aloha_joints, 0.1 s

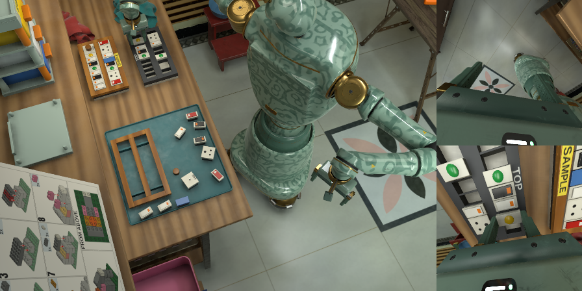R joints 80 103 -96 83 -103 76 -109, 278 -679 833, 0 0 -100, 91 -42 0, 48. L joints 63 93 -43 135 138 -118 83, 329 378 987, 0 0 -100, 0 -100 0, 110. Torso joints 269. Base. Camera 929 443 2214, -34 -32 -89, -70 72 1
[1.098, 1.618, -0.743, 2.356, 2.412, -2.061, 1.454, 1.00, 1.388, 1.796, -1.671, 1.445, -1.799, 1.333, -1.897, 0.43, 0.269, 0.000, 0.000, 0.000]

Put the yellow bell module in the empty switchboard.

[1.098, 1.618, -0.743, 2.356, 2.412, -2.062, 1.454, 1.00, 1.384, 1.788, -1.691, 1.441, -1.784, 1.302, -1.886, 0.33, 0.269, 0.000, 0.000, 0.000]
